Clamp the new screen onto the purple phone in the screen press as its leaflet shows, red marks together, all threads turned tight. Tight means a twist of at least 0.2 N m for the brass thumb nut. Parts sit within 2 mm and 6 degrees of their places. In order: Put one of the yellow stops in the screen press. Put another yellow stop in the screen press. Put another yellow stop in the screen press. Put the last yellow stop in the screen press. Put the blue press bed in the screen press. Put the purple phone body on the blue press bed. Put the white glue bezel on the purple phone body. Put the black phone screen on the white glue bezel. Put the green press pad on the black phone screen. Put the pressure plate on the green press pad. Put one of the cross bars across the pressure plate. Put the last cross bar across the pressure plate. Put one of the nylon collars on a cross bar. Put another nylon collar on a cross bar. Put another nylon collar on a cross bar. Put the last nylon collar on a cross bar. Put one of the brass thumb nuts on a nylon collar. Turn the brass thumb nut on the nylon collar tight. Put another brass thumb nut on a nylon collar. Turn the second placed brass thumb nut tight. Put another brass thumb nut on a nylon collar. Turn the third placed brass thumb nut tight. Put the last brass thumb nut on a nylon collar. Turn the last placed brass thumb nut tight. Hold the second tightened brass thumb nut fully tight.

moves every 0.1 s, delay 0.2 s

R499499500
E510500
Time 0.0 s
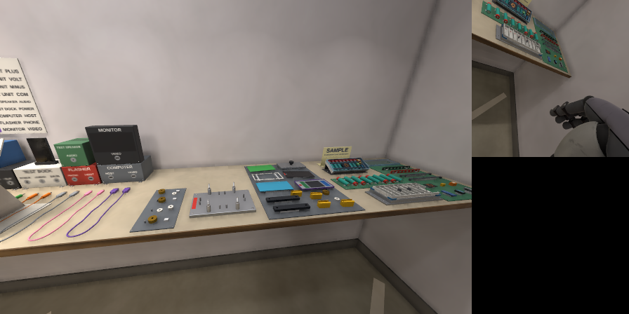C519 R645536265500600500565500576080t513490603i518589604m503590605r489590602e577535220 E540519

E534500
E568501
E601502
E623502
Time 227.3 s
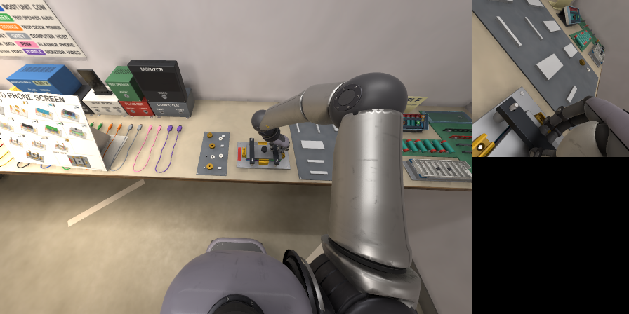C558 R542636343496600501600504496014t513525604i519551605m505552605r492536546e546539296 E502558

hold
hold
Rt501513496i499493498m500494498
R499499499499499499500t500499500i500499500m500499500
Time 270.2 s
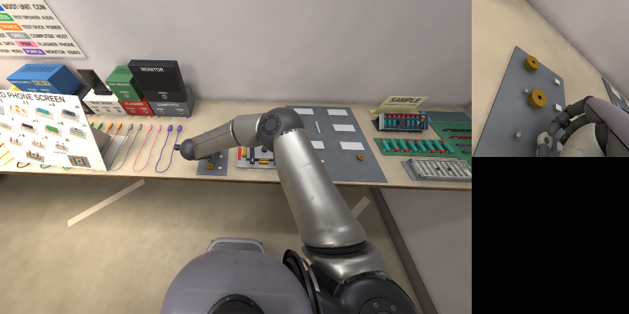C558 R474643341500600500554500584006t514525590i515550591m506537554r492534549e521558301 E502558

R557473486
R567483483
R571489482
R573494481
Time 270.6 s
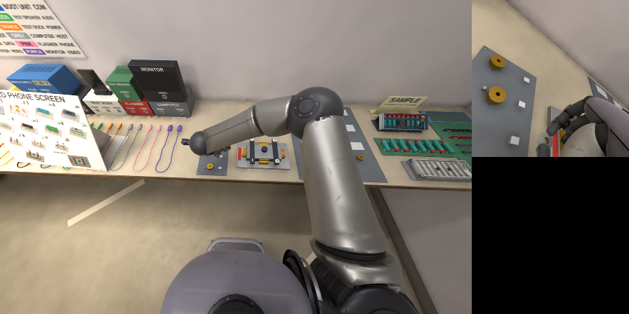C558 R487632338500600501554499584006t514525590i515550591m506538554r492535549e532547300 E502558

R566499483
R553507485
R535510489
R518508494
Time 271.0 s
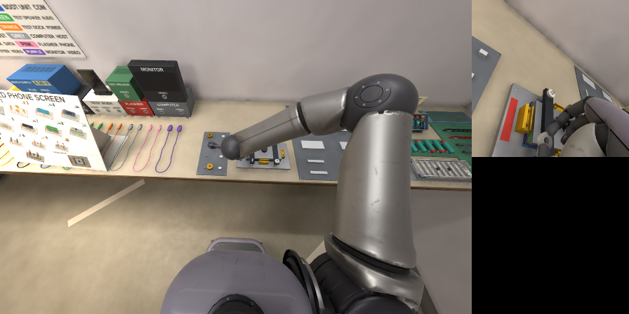C558 R509630333500600501554500584006t514525590i515550591m506538554r492535549e550539295 E502558

hold
hold
R500500499
hold
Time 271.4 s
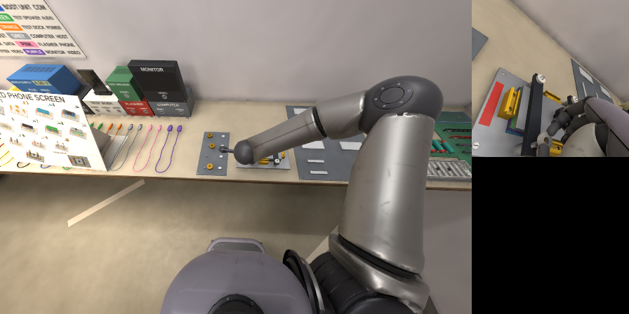C558 R516633331500600500554500584006t514525590i515550591m506538554r492535549e557538294 E502558

hold
R499500500
R499502500
R499505500
R499509499
R499511499
R499512499
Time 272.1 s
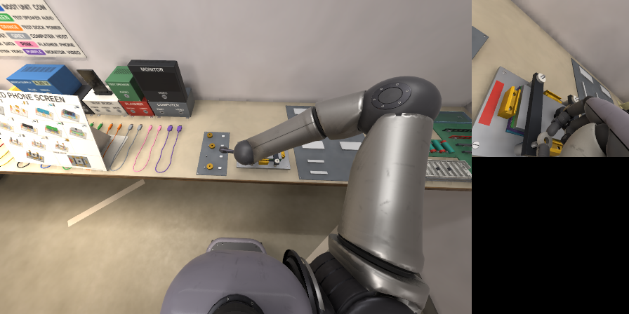C558 R516633331500600500554500584006t514525590i515550591m506538554r492535549e557539294 E502558

hold
hold
hold
hold
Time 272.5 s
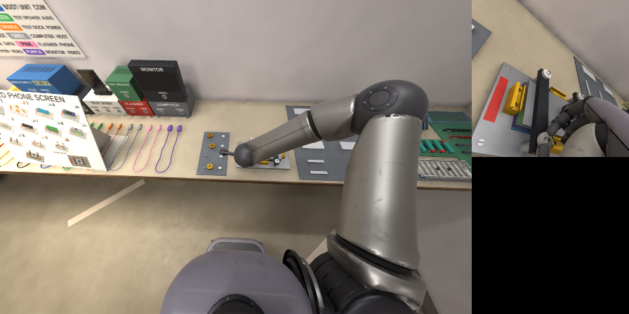C558 R516637331500600500554500584006t514525590i515550591m506538554r492535549e556541295 E502558

hold
Rt500501499i500498499
Rt500500501i500499500
Rt500498500i500502500
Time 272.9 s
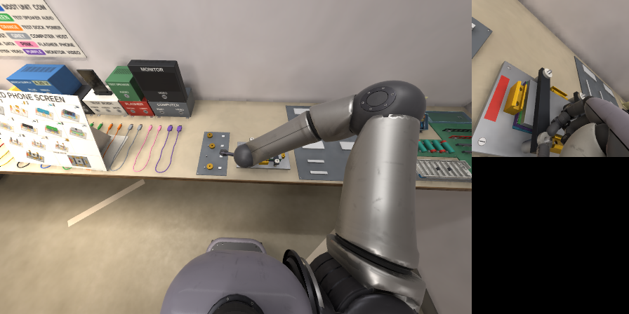C558 R516637331500600500554500584006t514525590i515550591m506538554r492535549e556541295 E502558

Rt500497500i500503500
R500500500t500496500i500504500
Rt499496500i499506500m500499502r500500502
Rt500498500i499505500m500499505r500499504
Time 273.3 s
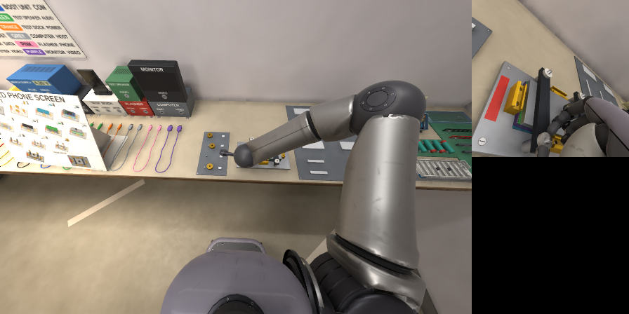C558 R516637331500600500554500584010t514523590i515553591m506538554r492535549e556541295 E502558

Rm500500505r500499505
Rm500500505r500499504
Ri500501500m500500504r500500503
hold
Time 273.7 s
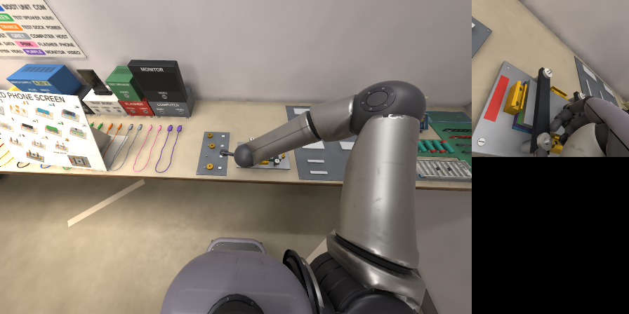C558 R516637331500600500554500584015t514520591i514558591m506537559r492534553e556541295 E502558

hold
R499492499
R499485499e506493495
R499478499
R499475499
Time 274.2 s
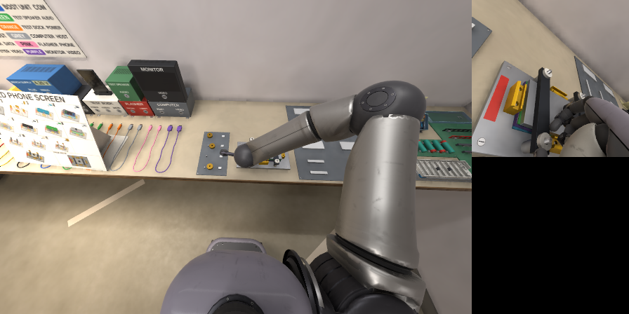C558 R516637331500600500554500584015t514520591i514559591m506537562r492534555e556541295 E502558

R499481500
hold
hold
R499498499
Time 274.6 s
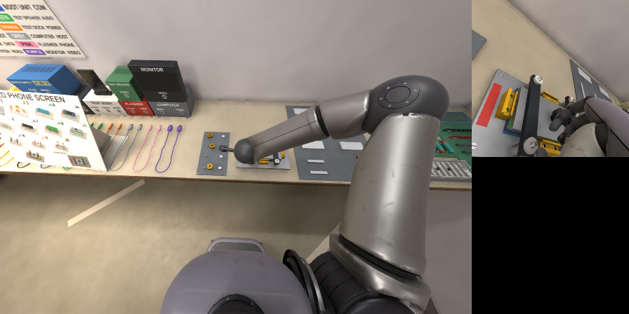C558 R516630331500600500554500584015t514520591i514559591m506537562r492534555e558538293 E502558

hold
hold
Rt500500501i500501502m499500501
Rt500495507i500507508m499501510
Rt500484513i501518513m499511529
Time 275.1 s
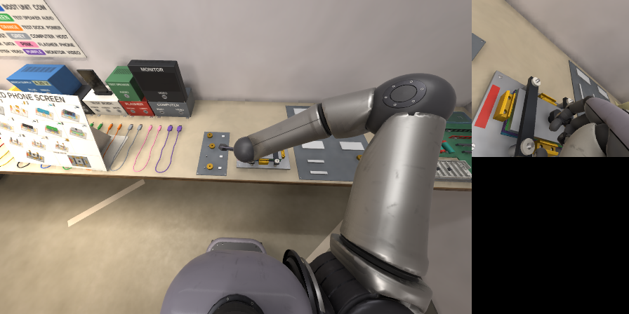C558 R516629331500600500554500584015t514520591i514559592m506537562r492534555e558537292 E502558

Rt501476512i503525510m499537540
Rt499475505i505521504m501549531
Rt498484500i503509501
Ri503504499m501522501
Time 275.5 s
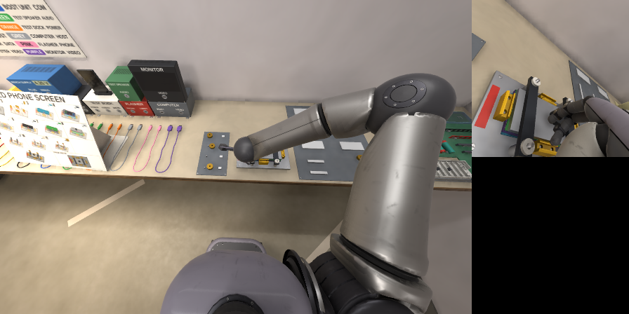C558 R516629331500600500554500584056t515501604i516582605m504557600r492534555e558537292 E502558

hold
hold
hold
hold
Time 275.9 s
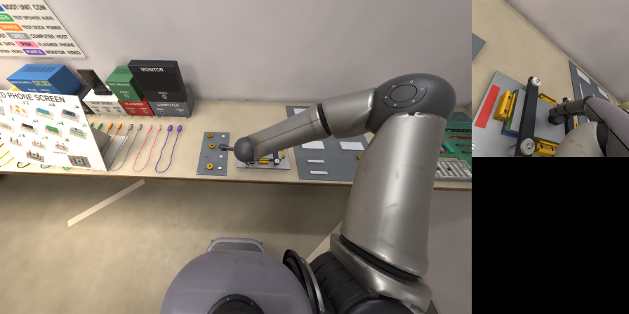C558 R516629331500600500554500584080t513490603i519589604m505589605r492534555e558537292 E502558

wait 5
R493500500500497500500t500509501i500492501m500494500
R485500499500494500500t500516501i500484501m500487500
R475501498500489500500i500485501m500487501
R467501497500486500500t500512500i500488500m500487500
R462501497500483500500t500506500i500495500m500488500
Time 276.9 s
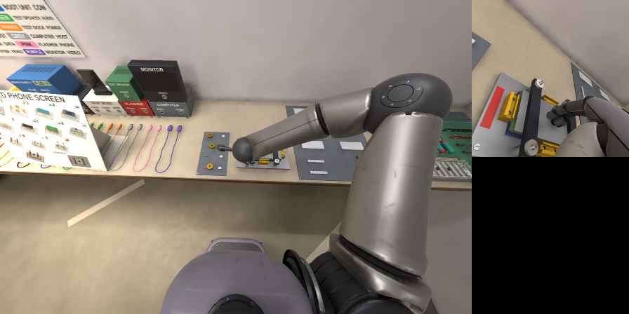C558 R514629331500600500551500586065t513501605i520577605m505580605r492534555e557537293 E502558

R459501497500482500500t500507500i500495500m500495500
R459501497500482500500i500496500m500495500
R459502497500482500500t500505500i500498500m500499500
R458502497500482500500t500501500i500498500m500498500
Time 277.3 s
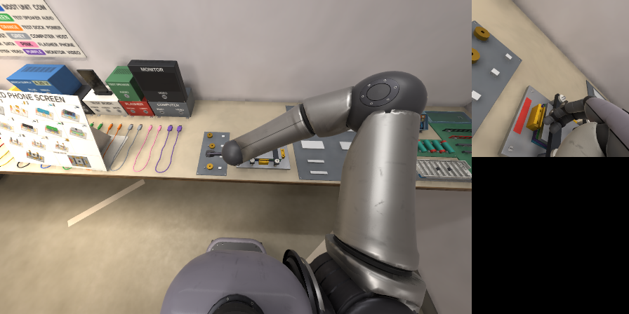C558 R502630330500600500535500594046t513510604i519569605m505569605r492534555e551537295 E502558

R458503497500483500500t500503500i500498500m500498500
R458505497500485500500t500499500i500499500m500499500
R458508497500487500500e475513507
R459511497500491500500t500499500
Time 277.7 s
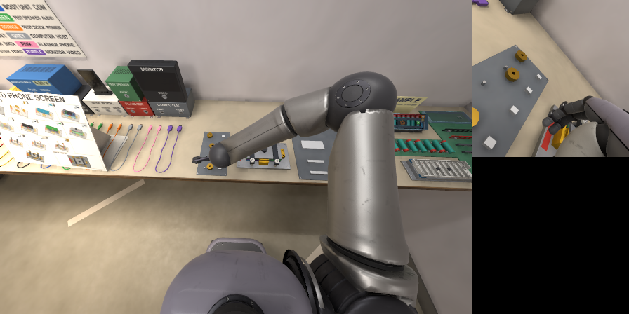C558 R489631330501600500516500599040t513514605i519566605m505566605r492534555e544539296 E502558

R461513497500494500500
R467513497
R474512497500498501500
R483508498
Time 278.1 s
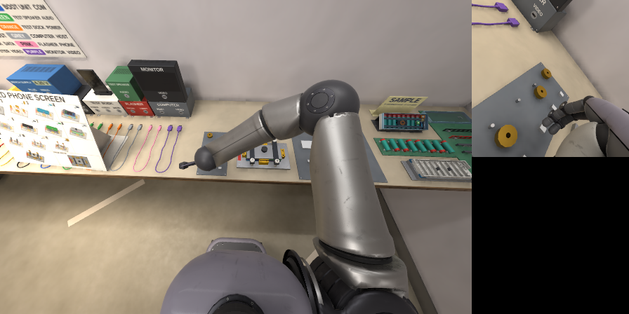C558 R477634329501600500506500600041t513513605i519566605m505566605r492534555e535543299 E502558

hold
hold
hold
hold
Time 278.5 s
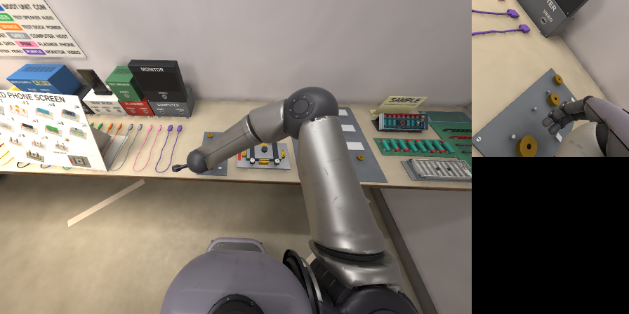C558 R471637329500600500505500600041t513513605i519566605m505566605r492534555e530546299 E502558

R500503499
R500508499
R500513499
R500517499t500504500i500496500m500496500
R500517499t500505500i500495500m500495500
R500515499t500505500i500495500m500495500
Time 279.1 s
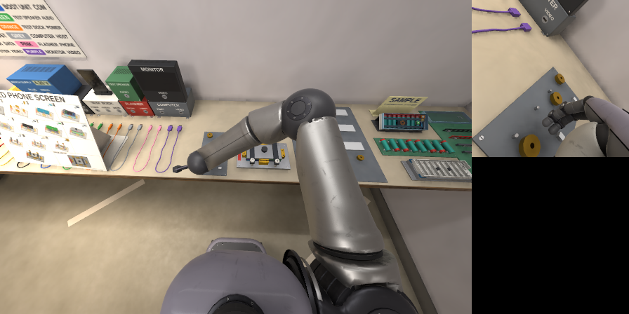C558 R471639329500600500505500600041t513513605i519566605m505566605r492534555e529548300 E502558

R500509500t500504500i500495500m500495500
Rt500504500i500495500m500495500
Rt500504500i500495500m500495500
Rt500504500i500495500m500495500
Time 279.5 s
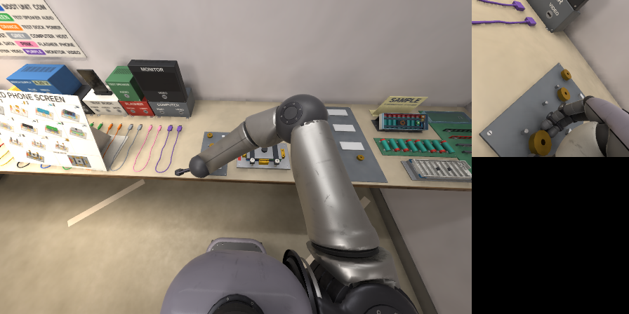C558 R471644329500600500505500600030t513518605i519560605m505560605r492534555e528551301 E502558

Rt500505500i500495500m500495500
Rt500503499i500499499m500499499
Rt500509498i500497499m500497498r500500499
Rt501515496i499494498m500494497r500500497
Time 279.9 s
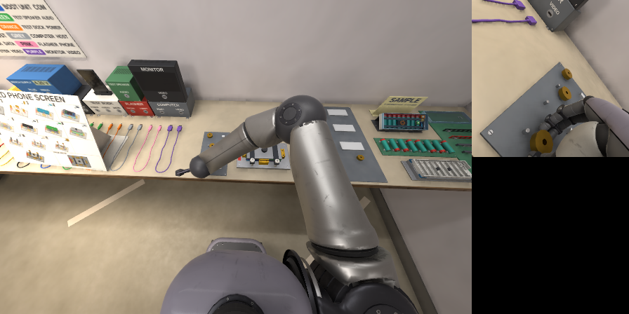C558 R471645329500600500505500600022t513520605i520555606m505556606r492534555e528551301 E502558

R499492499t501516495i499493498m500493497
R500478499501499500500i499492498m500492497
R505465503501498500500t501513497i499493498r500500498
R514456509500496500500t501510498i499494499m500494498r500500498
